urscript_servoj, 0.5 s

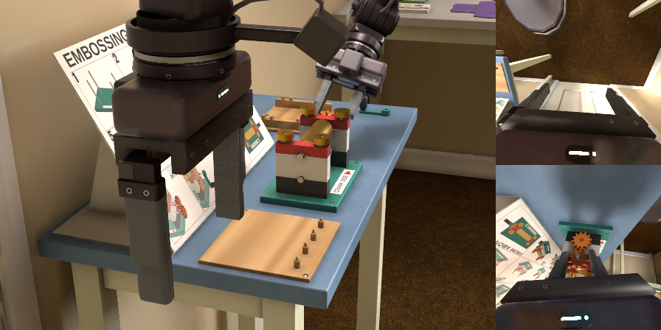R joints 85 70 -108 86 -39 36 21, 526 -299 80, 20 68 -71, -97 2 -25, 40. L joints -19 125 12 105 -71 29 119, 433 416 244, 0 0 -100, 0 100 0, 110. Torso joints 727. Base. Camera 238 813 484, 34 -86 -39, -93 -36 -2
servoj([1.4843, 1.2184, -1.8912, 1.5023, -0.6764, 0.6247, 0.3618]) # right
rq_move(162) # right
servoj([-0.3242, 2.1833, 0.2103, 1.8279, -1.2361, 0.5135, 2.0834]) # left
rq_move(0) # left
set_torso([0.727])
set_base([0.000, 0.000, 0.0000])

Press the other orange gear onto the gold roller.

servoj([1.4681, 1.2014, -1.8963, 1.4363, -0.6731, 0.7028, 0.3146]) # right
rq_move(185) # right
servoj([-0.3259, 2.1869, 0.2162, 1.8326, -1.2366, 0.5134, 2.0911]) # left
set_base([0.000, 0.001, 0.0040])
